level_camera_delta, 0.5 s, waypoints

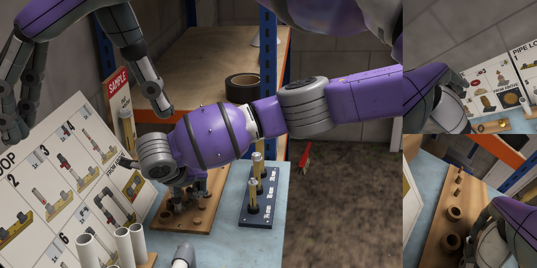R -71 599 823, 2 100 2, 51 -3 86, 5, tips 18 32 106, 18 60 108, 7 44 69, -10 40 61. L -102 148 345, 0 100 0, 100 0 8, 96, tips 15 12 123, 21 -106 124, 4 -106 125, -13 -107 122. Base. Camera 597, -3 45 89, 100 7 0

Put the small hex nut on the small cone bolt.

R503485500500492500495t500503498i501495498m500500495r500501496 L500500500
